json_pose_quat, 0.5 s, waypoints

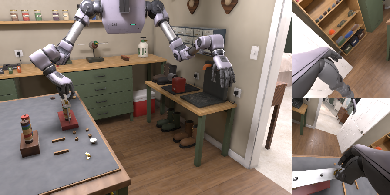R 469 -361 189, 0 -1 -100, 36 93 -1, 21, tips 15 29 124, 22 65 125, 5 65 125, -11 40 66, -27 38 59. L 592 424 254, 0 0 -100, -100 0 0, 96, tips 15 12 123, 26 -105 124, 5 -106 125, -16 -106 122, -40 -102 103. Base. Camera 1568 -179 584, -91 20 -36, 21 98 0
{"right": {"position": [0.469, -0.361, 0.189], "rotation": [0.000, 0.185, 0.983, -0.006], "gripper": 0.021, "thumb": [0.015, 0.029, 0.124], "index": [0.022, 0.065, 0.125], "middle": [0.005, 0.065, 0.125], "ring": [-0.011, 0.040, 0.066], "little": [-0.027, 0.038, 0.059]}, "left": {"position": [0.592, 0.424, 0.254], "rotation": [0.000, -0.707, 0.707, -0.001], "gripper": 0.096, "thumb": [0.015, 0.012, 0.123], "index": [0.026, -0.105, 0.124], "middle": [0.005, -0.106, 0.125], "ring": [-0.016, -0.106, 0.122], "little": [-0.040, -0.102, 0.103]}, "base": [0.000, 0.000, 0.000]}

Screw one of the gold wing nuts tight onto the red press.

{"right": {"position": [0.467, -0.362, 0.172], "rotation": [-0.001, 0.019, 1.000, 0.002], "gripper": 0.009, "thumb": [0.015, 0.033, 0.124], "index": [0.022, 0.057, 0.125], "middle": [0.005, 0.057, 0.125]}, "left": {"position": [0.592, 0.425, 0.254]}}
